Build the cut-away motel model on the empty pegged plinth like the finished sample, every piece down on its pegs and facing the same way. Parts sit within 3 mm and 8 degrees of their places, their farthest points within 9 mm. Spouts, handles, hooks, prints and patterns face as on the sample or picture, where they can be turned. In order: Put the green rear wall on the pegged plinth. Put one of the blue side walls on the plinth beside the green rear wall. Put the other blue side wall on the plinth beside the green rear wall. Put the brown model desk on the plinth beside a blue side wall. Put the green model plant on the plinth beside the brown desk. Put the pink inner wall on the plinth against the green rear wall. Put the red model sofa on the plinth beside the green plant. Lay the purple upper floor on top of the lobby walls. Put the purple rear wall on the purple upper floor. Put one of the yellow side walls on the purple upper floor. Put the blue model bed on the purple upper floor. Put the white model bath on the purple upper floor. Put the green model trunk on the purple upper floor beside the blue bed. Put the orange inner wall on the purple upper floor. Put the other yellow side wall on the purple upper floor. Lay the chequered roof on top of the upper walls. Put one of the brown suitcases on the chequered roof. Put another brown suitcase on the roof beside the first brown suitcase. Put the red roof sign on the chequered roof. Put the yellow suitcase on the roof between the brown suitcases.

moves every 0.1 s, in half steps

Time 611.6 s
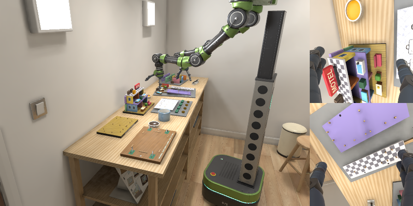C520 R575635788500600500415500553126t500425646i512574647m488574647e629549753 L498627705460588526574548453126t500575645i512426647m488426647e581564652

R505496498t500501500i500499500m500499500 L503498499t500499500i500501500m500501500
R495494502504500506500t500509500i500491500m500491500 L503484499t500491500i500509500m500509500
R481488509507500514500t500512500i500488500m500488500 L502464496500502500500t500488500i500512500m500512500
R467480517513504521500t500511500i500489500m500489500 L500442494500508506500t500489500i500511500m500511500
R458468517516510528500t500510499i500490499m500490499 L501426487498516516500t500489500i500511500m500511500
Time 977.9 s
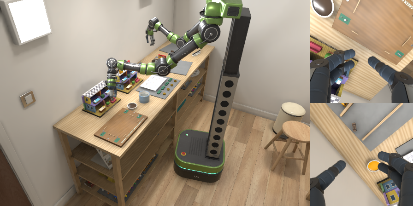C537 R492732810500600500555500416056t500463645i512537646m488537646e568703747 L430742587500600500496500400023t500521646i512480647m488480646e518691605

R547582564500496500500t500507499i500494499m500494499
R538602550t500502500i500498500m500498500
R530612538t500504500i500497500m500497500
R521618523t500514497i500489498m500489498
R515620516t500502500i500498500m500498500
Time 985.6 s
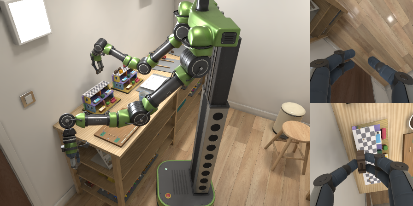C537 R393724651500600500582500443009t500487645i512513646m488513646e487698623 L403742441500600500521500402023t500521646i512480647m488480646e484692480

hold
hold
R491498477500498500500
R480498461
R468498435500494498500
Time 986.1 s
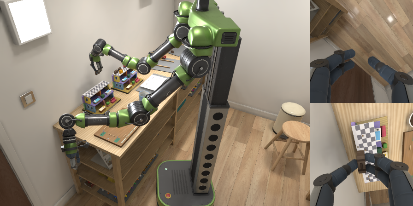C537 R391724647500600500582500443009t500487645i512513646m488513646e486697621 L403743440500600500521500402023t500521646i512480647m488480646e484691480

R456502416499492498500
R448508398499490498500
R444518388499490498500
R444534386499490498500
R449552394499492498500
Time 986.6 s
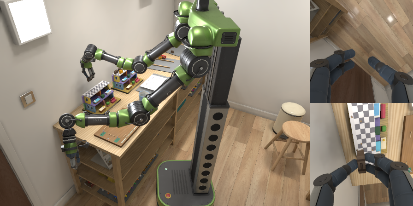C537 R380728625503600499586497449009t500487645i512513646m488513646e479691613 L403743440500600500521500402023t500521646i512480647m488480646e484691480

R462572415499494498500
R475584439498496500500
R487578466
R497566485500498502500
R501538496
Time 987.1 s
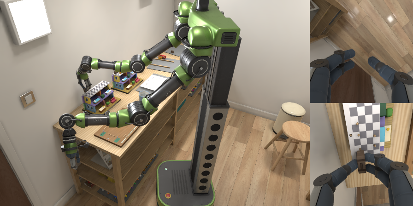C537 R375743614504600499587496451009t500487645i512513646m488513646e475687608 L403743440500600500521500402023t500521646i512480647m488480646e484691480

hold
hold
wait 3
R503498503
R503498505
hold
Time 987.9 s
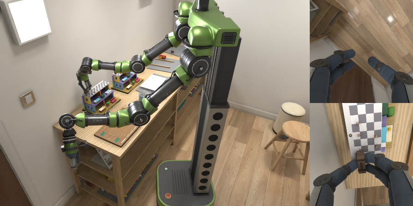C537 R375745615503600499587496452009t500487645i512513646m488513646e475687608 L403743440500600500521500402023t500521646i512480647m488480646e484691480

hold
hold
R505500503
R507504504
R507504506500500502500
R505504503
